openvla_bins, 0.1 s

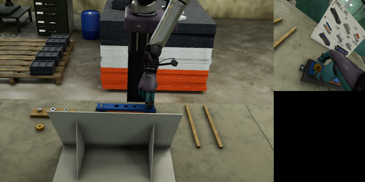R 61 54 1315, -3 87 50, -18 48 -86, 24, tips 16 27 124, 24 66 125, 6 66 125, -10 43 56, -22 42 51. Base. Camera 771, 4 -87 -49

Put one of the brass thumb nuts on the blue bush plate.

128 128 128 127 168 150 25 128 128 128 128 128 128 128 128 128 128 128 128 128 128 128 128 128 128
